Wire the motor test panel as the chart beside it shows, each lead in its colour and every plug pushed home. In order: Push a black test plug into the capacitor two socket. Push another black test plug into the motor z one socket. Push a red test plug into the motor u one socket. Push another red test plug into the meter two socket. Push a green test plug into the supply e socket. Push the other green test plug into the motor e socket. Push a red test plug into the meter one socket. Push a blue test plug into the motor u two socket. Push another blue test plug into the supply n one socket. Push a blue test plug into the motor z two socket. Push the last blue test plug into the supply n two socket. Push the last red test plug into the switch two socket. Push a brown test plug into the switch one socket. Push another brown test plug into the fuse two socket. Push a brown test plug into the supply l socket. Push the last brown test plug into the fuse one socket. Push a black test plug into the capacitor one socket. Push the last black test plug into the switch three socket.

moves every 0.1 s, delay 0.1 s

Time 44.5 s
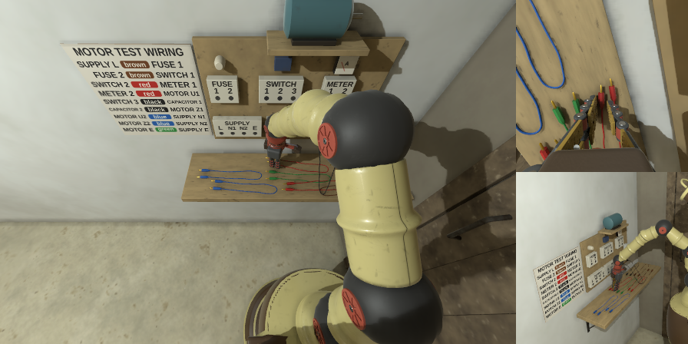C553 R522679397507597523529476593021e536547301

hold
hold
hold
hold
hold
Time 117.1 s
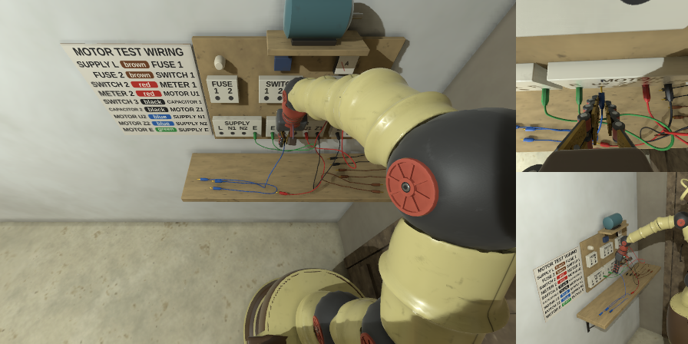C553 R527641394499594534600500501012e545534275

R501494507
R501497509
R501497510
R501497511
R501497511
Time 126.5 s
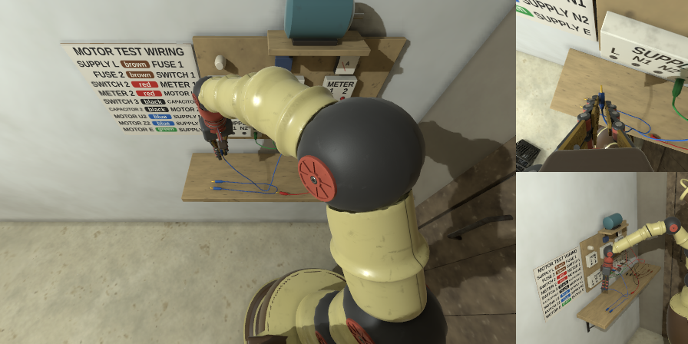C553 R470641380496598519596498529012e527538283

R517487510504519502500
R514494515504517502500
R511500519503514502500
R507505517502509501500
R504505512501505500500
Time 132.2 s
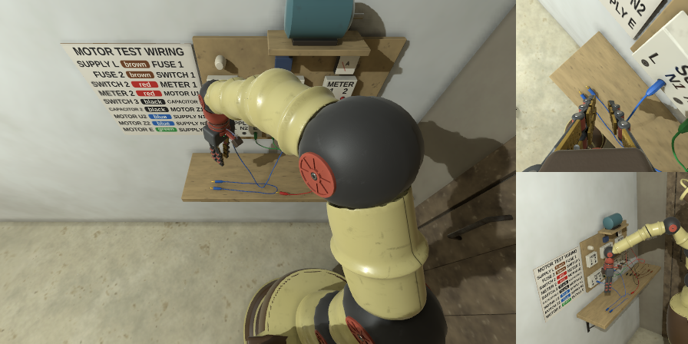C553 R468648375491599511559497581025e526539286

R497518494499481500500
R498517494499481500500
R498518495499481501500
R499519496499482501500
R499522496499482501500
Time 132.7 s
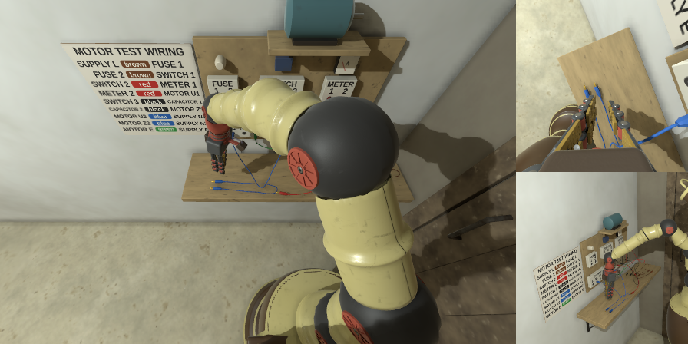C553 R466658373488599505529499596025e524542290

R498528497499483501500
R497528498500487501500
R498522498500492501500
R499512498
hold
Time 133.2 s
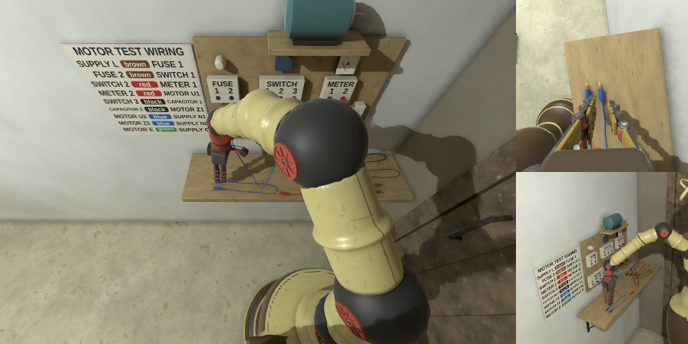C554 R465671372486599501509500600025e521546295

R501499499
hold
hold
R500503500500496500500
R499508500500492500500
R499512500500492500500
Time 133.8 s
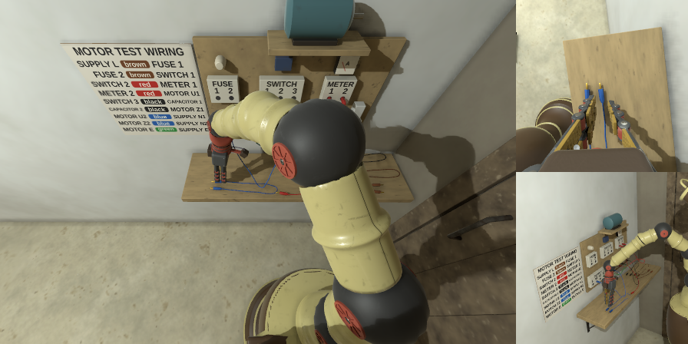C553 R464672373486599501506500600025e520547297

R499513500501494500500
R499512499
R500509498
R500506499500499501500
R501504499
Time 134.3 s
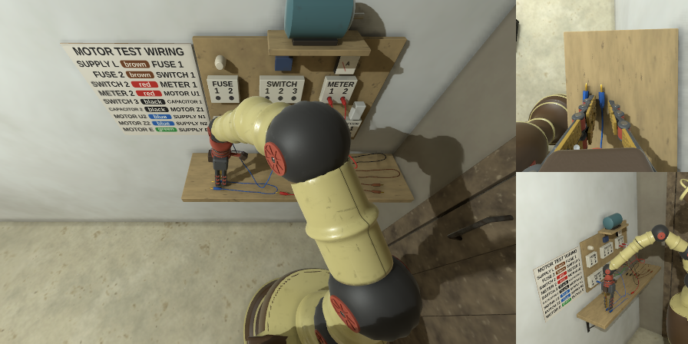C554 R463679372486599500498500600025e519550299

R501502500500500500500
hold
hold
R501501499500500500475
hold
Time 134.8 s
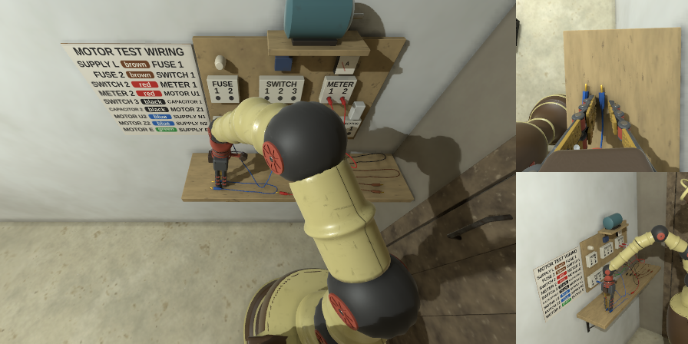C553 R463680373486599499498500600025e518550300

hold
R501501499501500501500
hold
hold
hold
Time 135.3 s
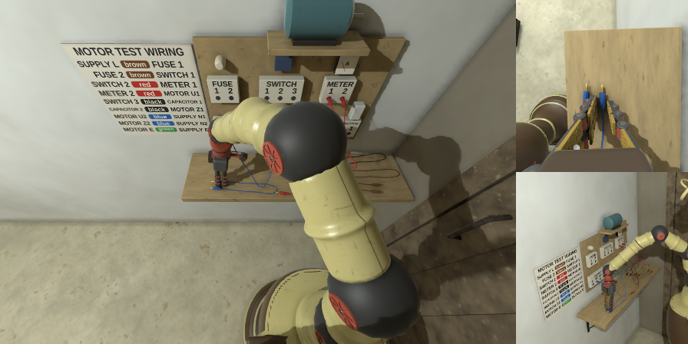C553 R463680373486599499498500600014e518550300

hold
hold
hold
hold
hold
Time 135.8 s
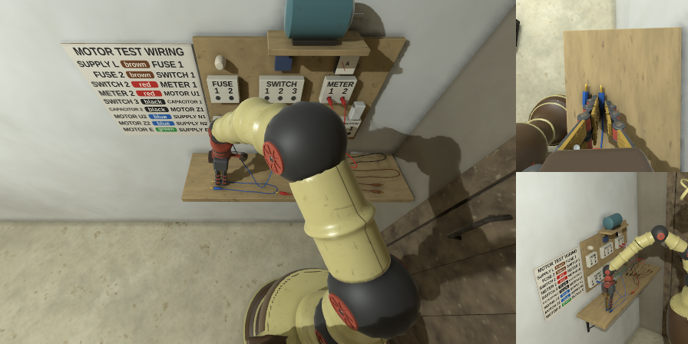C553 R463680373486599500498500600012e518550300

R503489497501502500500
R505477493501506500500
R507464489501511499500
R509459487501516499500
R509463489502519499500
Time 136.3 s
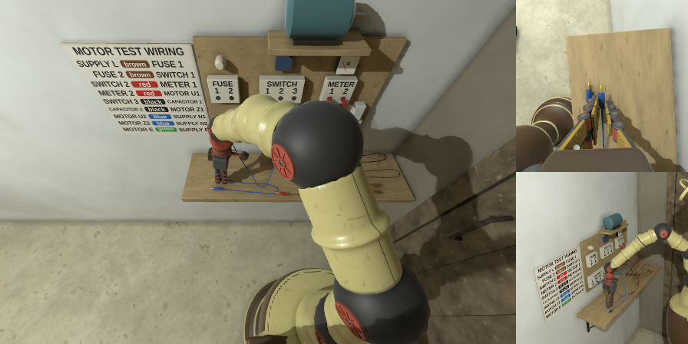C554 R465670370487599503509498600012e523544291

R510470491502520499500
R512475494502520499500
R514475495502520500500
R516475496502520500500
R519474496502520500500
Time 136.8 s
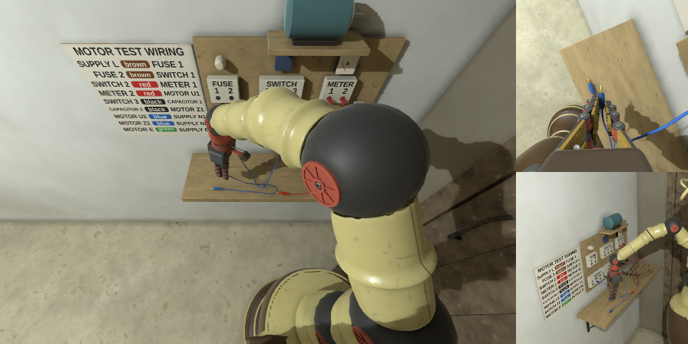C553 R471656366490599511544494590012e530537280

R521474498502520501500
R524474500503520501500
R527474502503520502500
R530474503503520502500
R533473504503520502500
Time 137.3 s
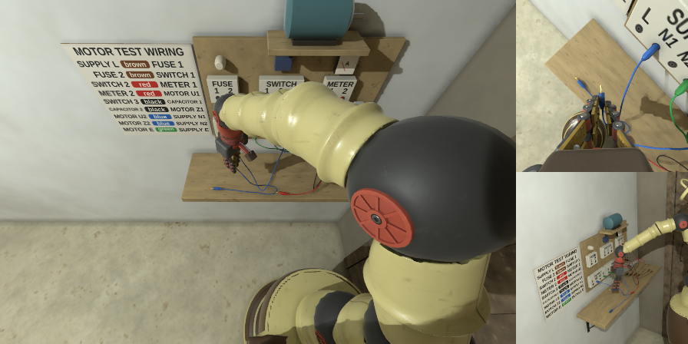C553 R482644367492598519573492568012e538533269

R537472506503519502500
R540473508503519502500
R542474511504520502500
R545475514504520503500
R549478516504519503500
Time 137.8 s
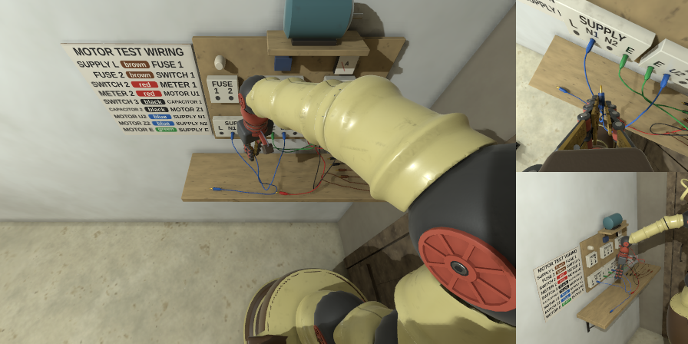C553 R502630372496596527592493538012e545531260

R552482519504518503500
R553487522504517503500
R552495525503514502500
R549504526503511502500
R540518523502509501500
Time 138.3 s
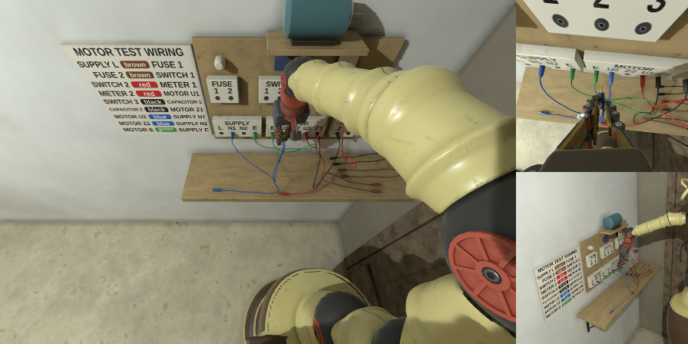C553 R527624383498594533599499510012e547531262

R529529516502507501500
R516533509502504500500
R507529504502502500500
R503522501
R502515500
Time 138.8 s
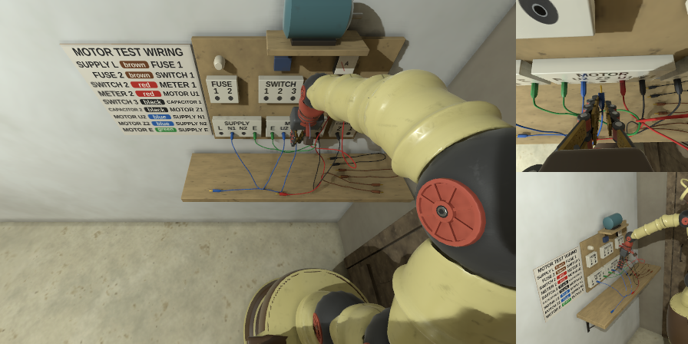C553 R538639389499593536600500501012e547533268

R501508499500500500500
hold
hold
hold
hold
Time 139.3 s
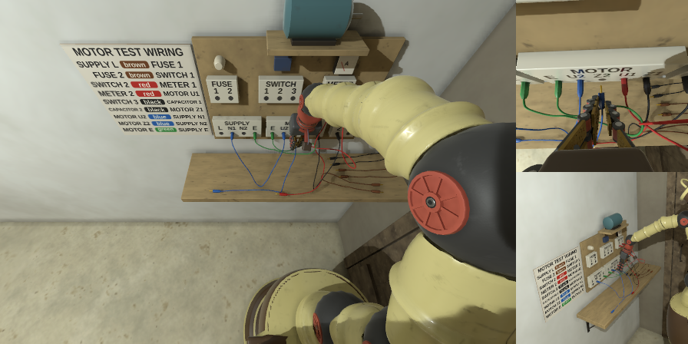C553 R538642390500593536600500501012e547533270

hold
R502498503500501500500
R503497506500502501500
R503498507
R502498505
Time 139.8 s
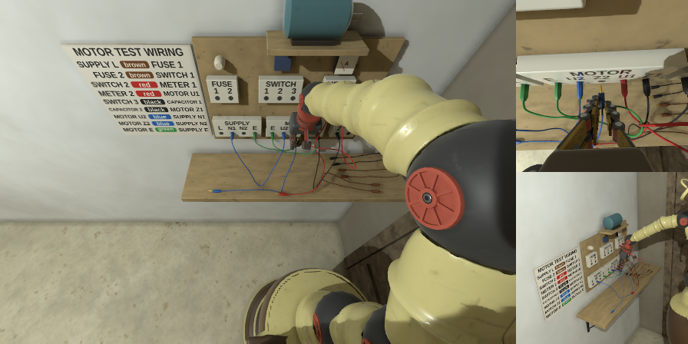C553 R538642391500593536600501499012e547534272

R501498503
R501497502
R501495502
R501494502
R501492503
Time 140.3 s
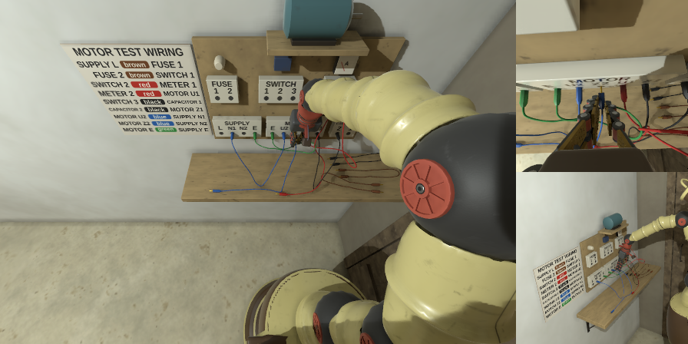C553 R538641393499594535600501499012e547534273

R501492504
R501494505
R501497506
R501497507
R501497509
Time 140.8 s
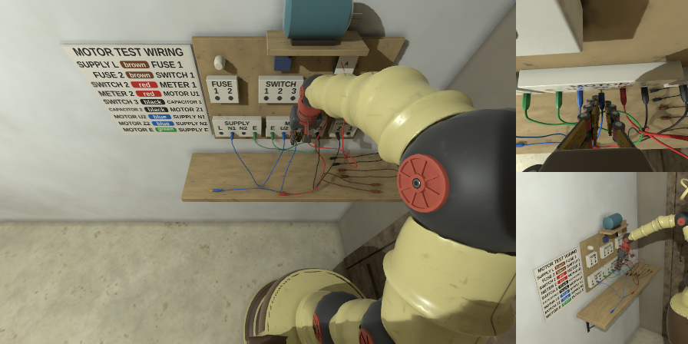C553 R538640395500594535600501499012e547534275

R500497510
R500497511
hold
hold
R501498504
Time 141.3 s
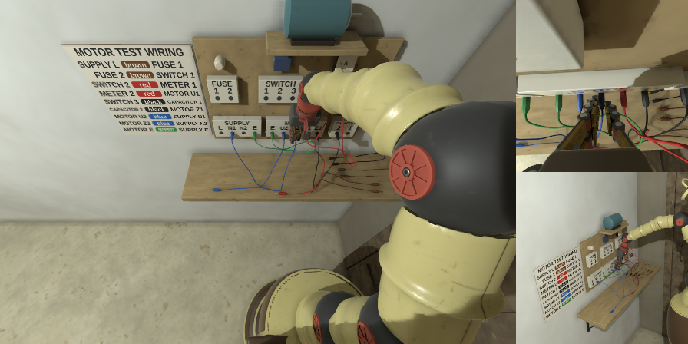C553 R538640398500594534600501499012e546535279

R501499501
hold
hold
R501498501501500500515
R501498501501500500509
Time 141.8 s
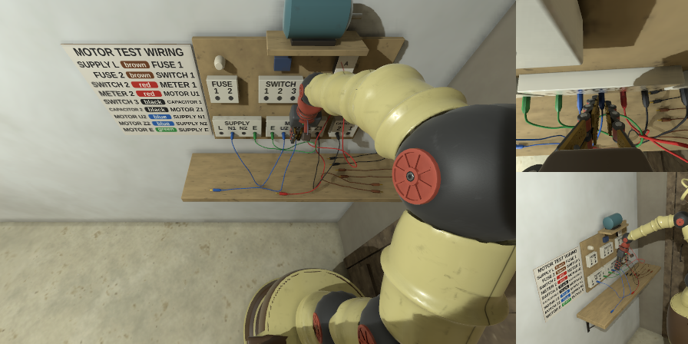C553 R538640397500594535600501499012e547534276

hold
hold
hold
hold
R500497497
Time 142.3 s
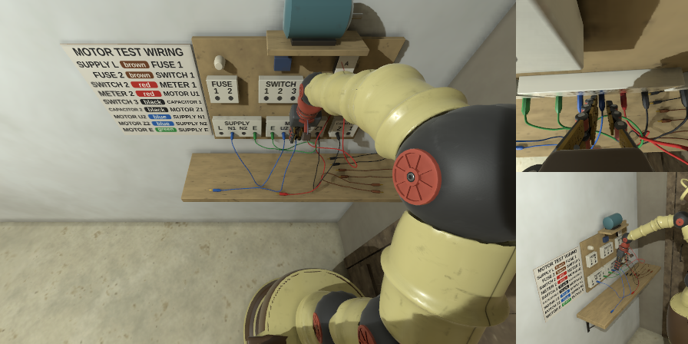C554 R538640397500594535600501499021e547534275

R500491493
R498484488500498500504
R491478479499493498500
R481478471497488497500
R471486472496484496500
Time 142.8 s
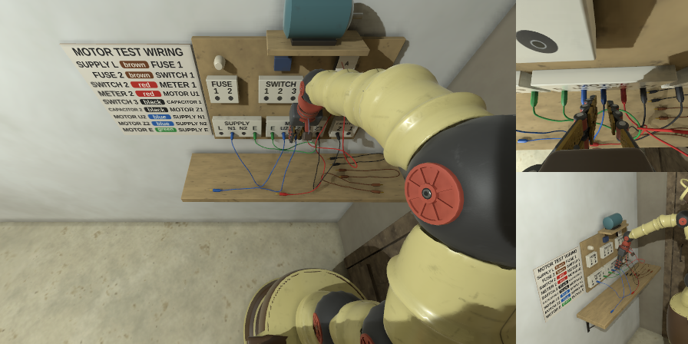C554 R536634391499594535600499506023e547532267

R464495477496482496500
R460503481495481496500
R458506481495480496500
R457508480496480497500
R456510479496480497500
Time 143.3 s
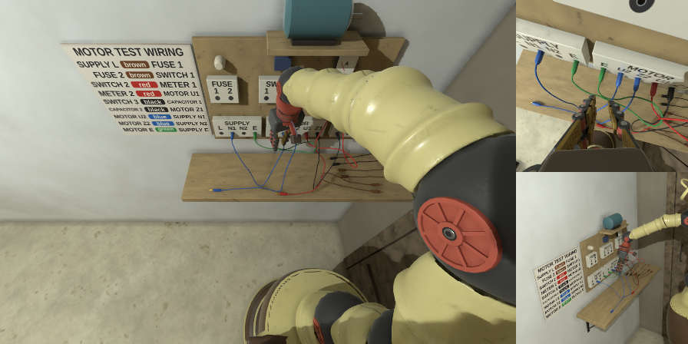C553 R516633380497596527592493537025e544531265

R455512480496480497500
R454513481496480498500
R456515482496480499500
R458517483496480499500
R462518485496479499500
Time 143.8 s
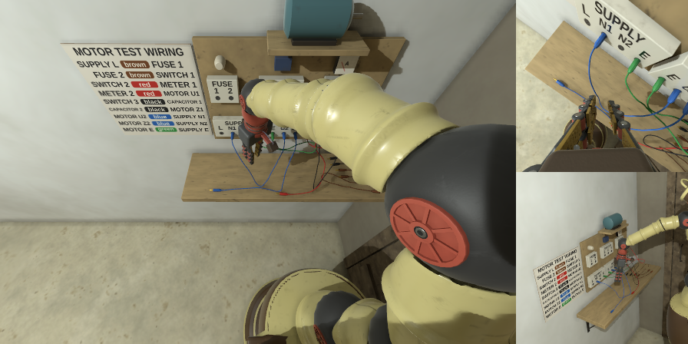C553 R493640371494598519574491567025e539533270

R465519487496479499500
R470518489497480500500
R473519490497480501500
R476519491497480501500
R478519492497480501500
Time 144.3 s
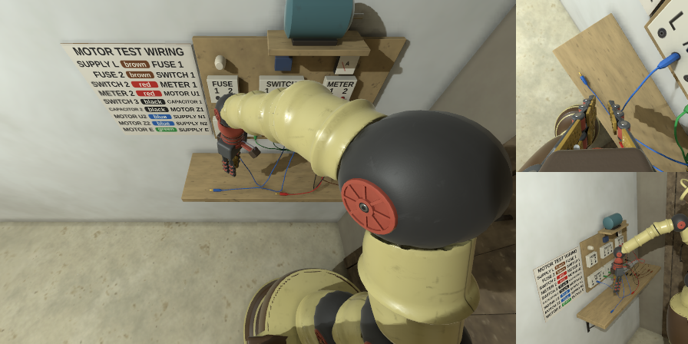C553 R476650365490599510545495589025e532536277

R480520494498480501500
R482523495498480501500
R484528496498481501500
R485531497499484502500
R490527497499489502500
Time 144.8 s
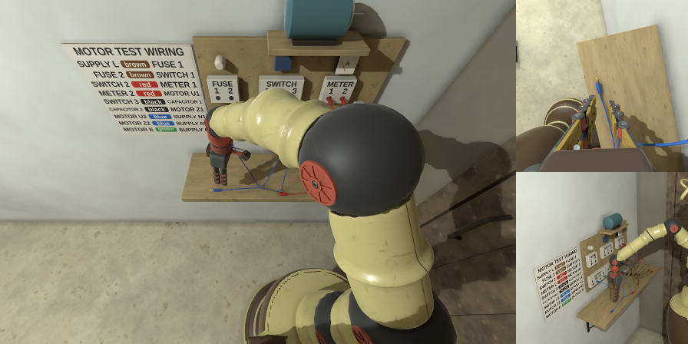C553 R466664362488599502512499599025e524541286

R495519498500494501500
R499508499
R501502498
hold
hold
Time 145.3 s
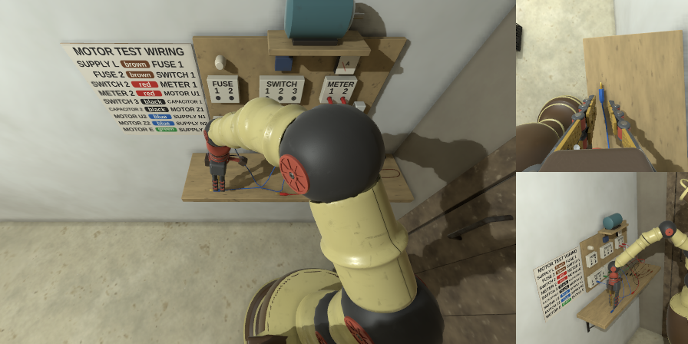C553 R464671362486599501504500600025e523543289

R500503500500499501500
R499509500500498501500
R499513499500498500500
R499514499500498500500
R499512499
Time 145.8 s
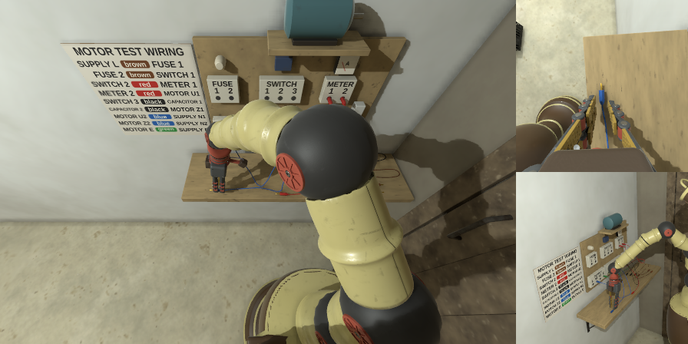C554 R463675362486599500501500600025e521545291

R500510499
R500506499
R501504499
R501502499
R501502499500500500475
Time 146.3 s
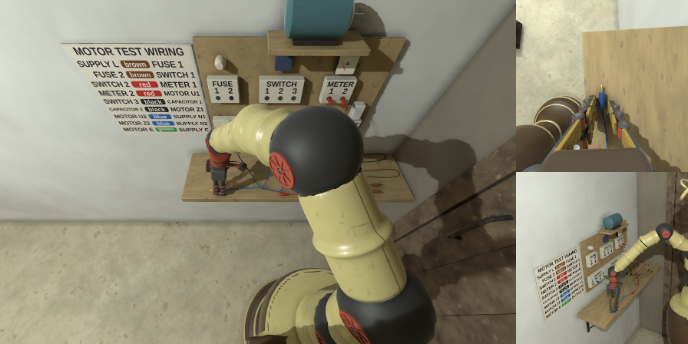C553 R463680362486599500501500600025e519547293

hold
hold
hold
hold
hold
hold
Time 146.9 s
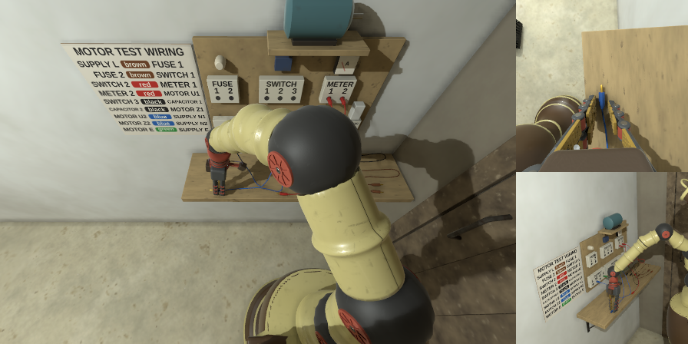C553 R463680362486599499501501600025e519547294

hold
hold
hold
hold
hold
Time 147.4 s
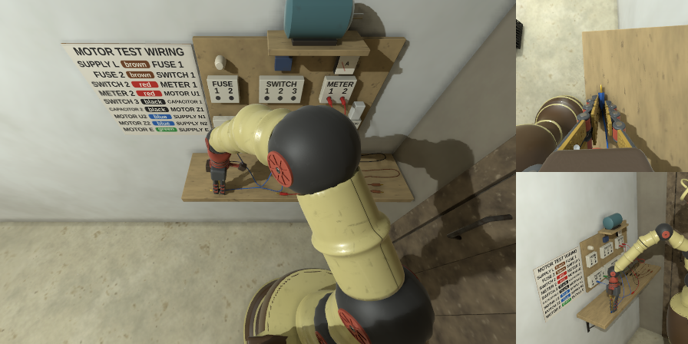C553 R463680362486599499501501600012e519547294

hold
hold
R503490500501502500500
R504478501501505500500
R506464502501511500500
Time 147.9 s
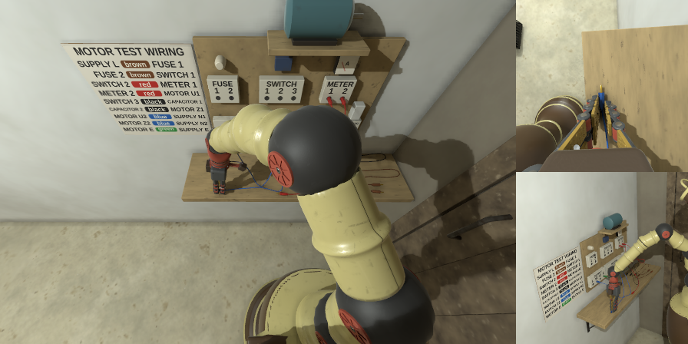C554 R463678362486599500503500600012e521545291

R509460502500515499500
R509465505500518499500
R509473506500519498500
R509479507501520499500
R510479508501520499500
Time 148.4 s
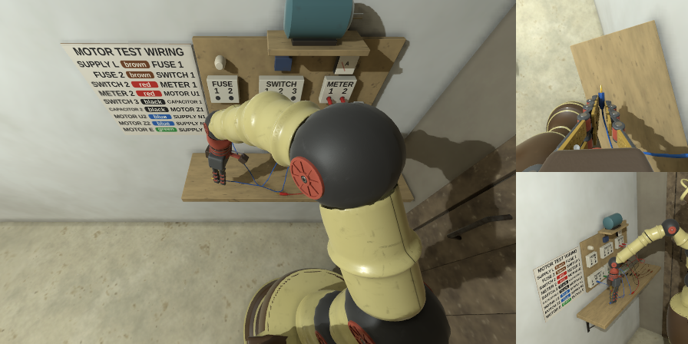C553 R467662365488599505531499595012e526540285

R512477507501520500500
R513476508501520500500
R514474509502520500500
R517472511502519500500
R521468513502519500500
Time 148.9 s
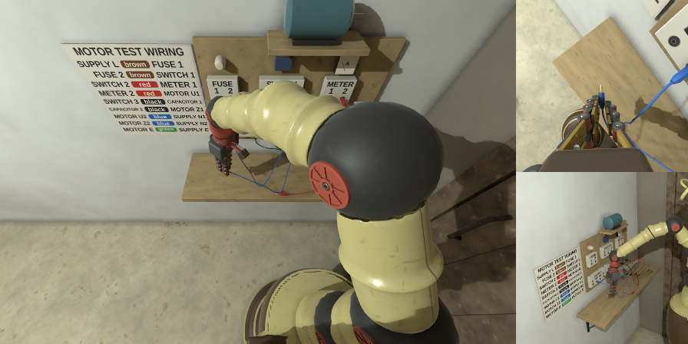C553 R473650370491599511563497578012e530537280

R524467515502520500500
R523470514502520501500
R520476513502520501500
R515484511502519501500
R511488510502519501500
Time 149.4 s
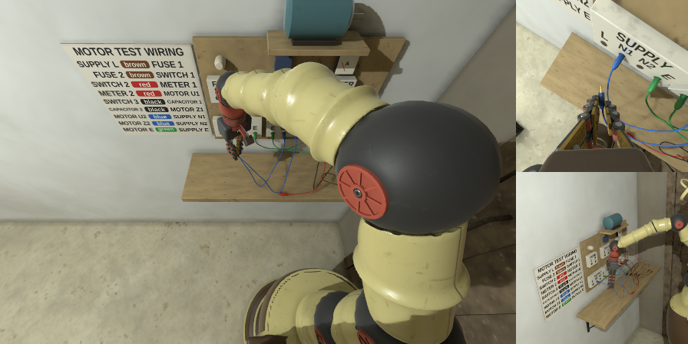C553 R483637377494598517586496551012e534534277

R508492508503520502500
R507495507503520502500
R506499507503519502500
R505502510503518502500
R503508514503517503500
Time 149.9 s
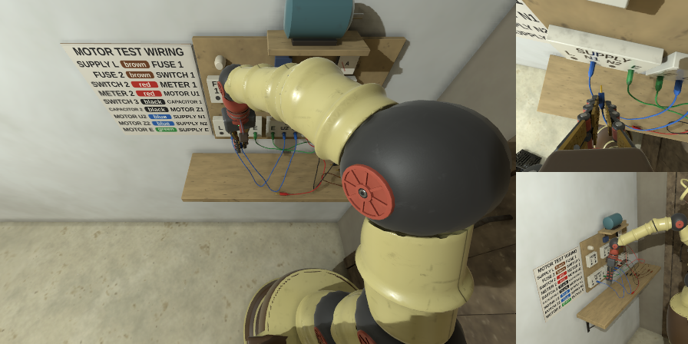C553 R487635382498597523598498518012e534535278

R503512517502514502500
R502512516502509502500
R501508511501504501500
R502503504
hold
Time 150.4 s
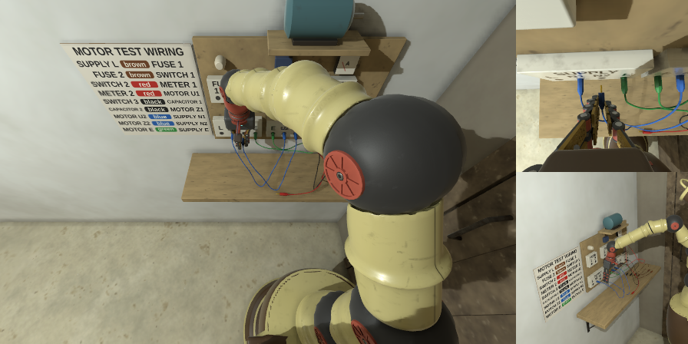C554 R487640389500597525600500501012e532537283

hold
R501498499
hold
R501499501500501500500
R502498505
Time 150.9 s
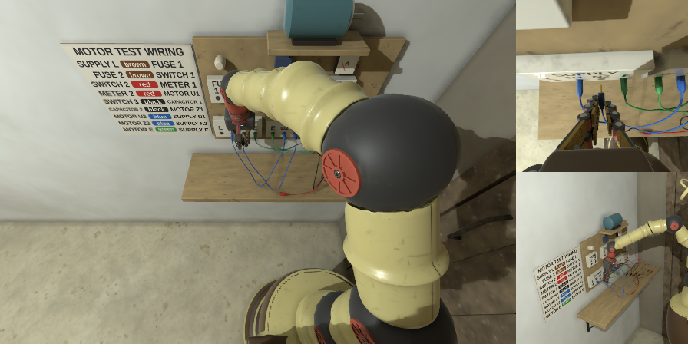C554 R487641389500597525600500501012e532537283

R502498507
R502497507
R501498504
R501498503
R501497503
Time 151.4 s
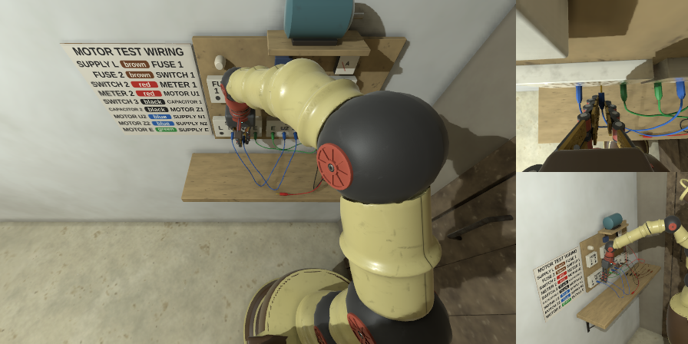C554 R488640393500597525600500500012e531538286

R501495505
R501495506
R501495506501500501500
R501496507
R501496509
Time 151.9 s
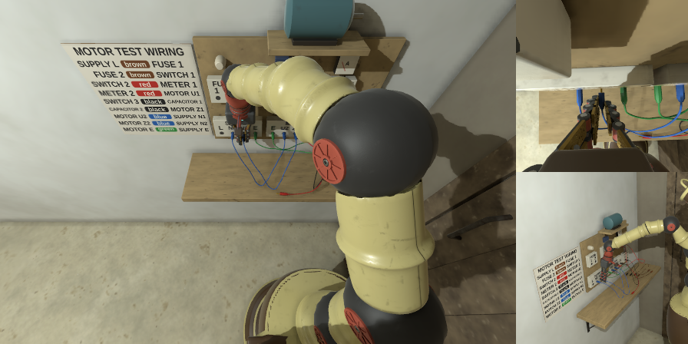C553 R488640395499597524600501500012e531539288

R501496511
R501496513
R501496512
R501497510
R501498506
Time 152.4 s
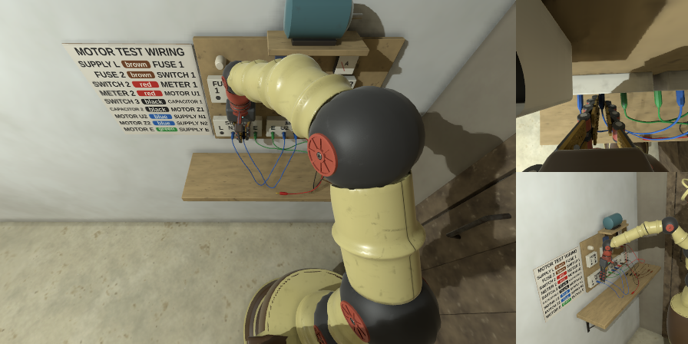C553 R488639398499597523600501500012e530540292

R501499503
R501499501
hold
hold
R501499501501500500514
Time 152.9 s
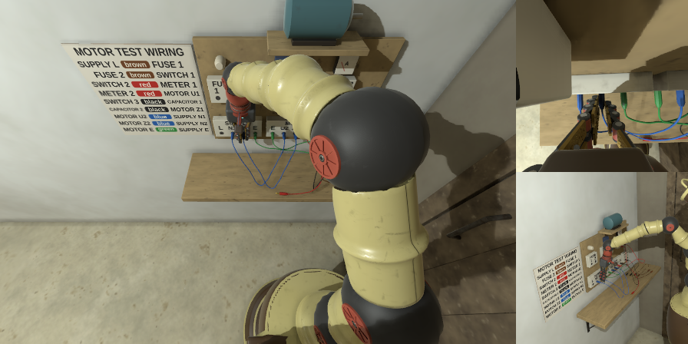C553 R488639397499597525600501500012e530539290

R501499501501500500509
hold
hold
hold
hold
R502493496501500500500
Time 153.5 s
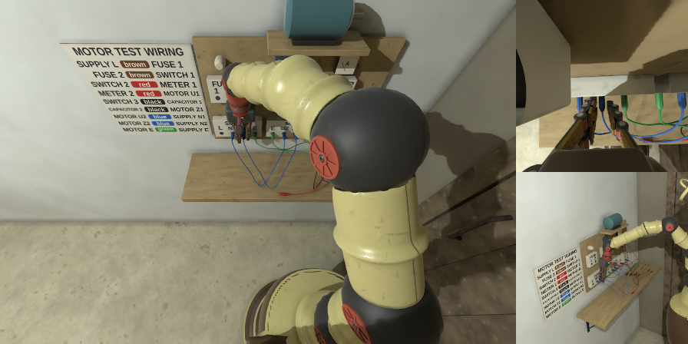C554 R488640397499597525600501500021e531539288

R502487492
R504481486500496499504
R509477477499491499500
R516479472498486498500
R522487472497483498500
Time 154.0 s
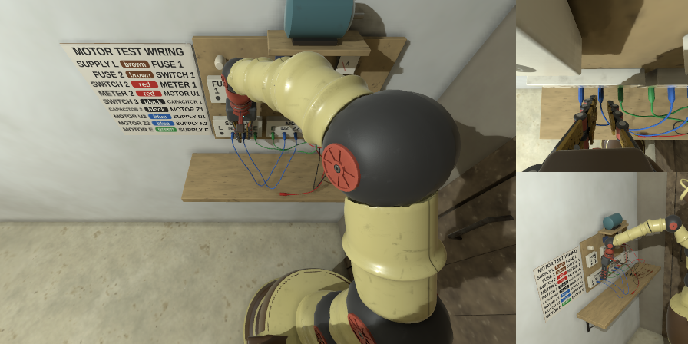C554 R490632390498597525600500509021e535535279

R525497474497482497500
R527504476497481497500
R528506475497481497500
R531508474497481498500
R533510473497481498500
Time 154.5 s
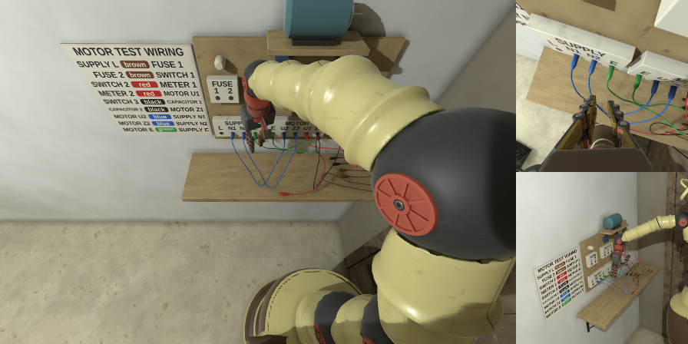C553 R503633378495598520591496541025e542532269

R535513471497481498500
R537516470497481498500
R538518470498481498500
R537520472498481498500
R534521474498481499500
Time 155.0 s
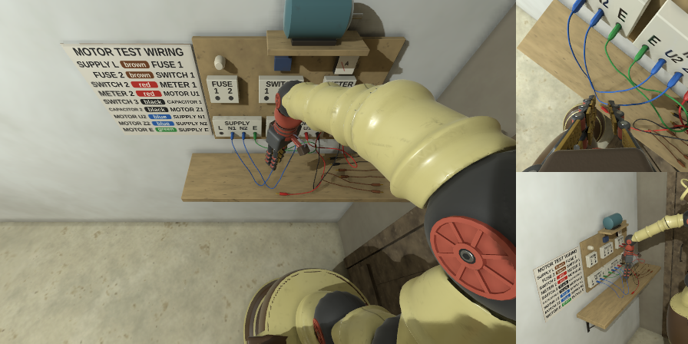C553 R521641363492599514572496569025e547531259

R529521479498481499500
R524520484499481499500e502500503
R518520489499480499500e501500509
R513519494499480499500e500501514
R508520498499481499500e500504519
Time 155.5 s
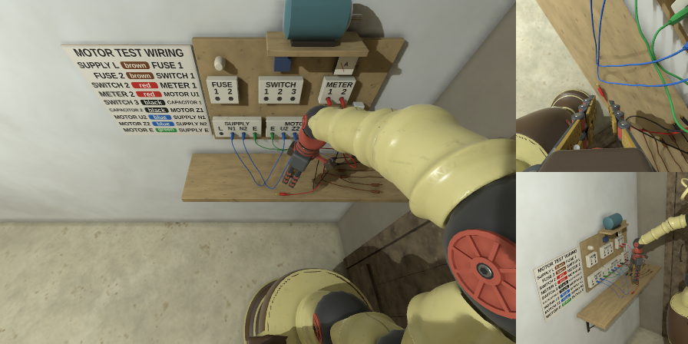C553 R533653355489599508544498590025e548532260

R504519502499481500500e499505522
R500522504499482501500e499506526
R498527505500483501500e498508529
R497529503500487500500e498508528
R497524501500492500500e498507521
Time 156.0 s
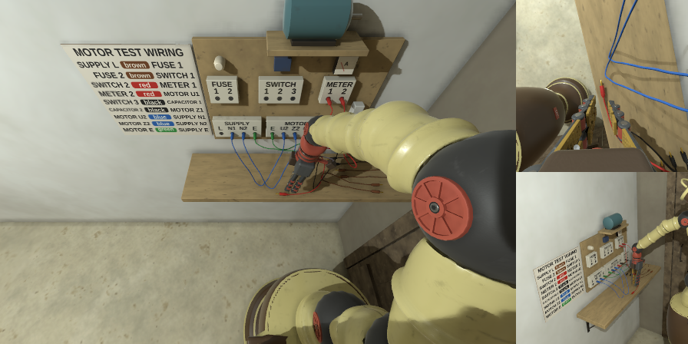C553 R533666357486599502513500599025e547535273

R498514500e499505514
R500505499501499501500e500503507
Re500501503
hold
R501498499500500500500
